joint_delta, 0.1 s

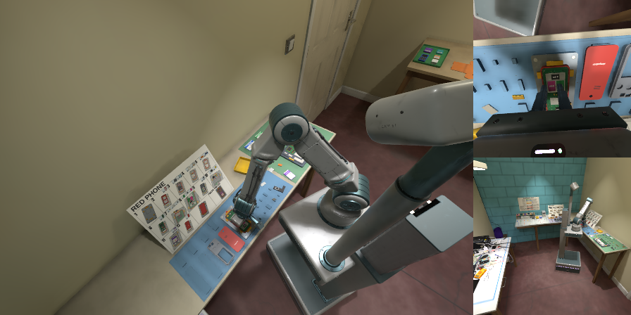R joints -45 36 25 129 -65 23 102, 240 367 33, 14 7 -99, -42 91 0, 20. Torso joints 531. Base. Camera -121 480 985, 58 -21 -79, -43 -90 -8

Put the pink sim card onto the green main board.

R505496506500508504492510 B500500500
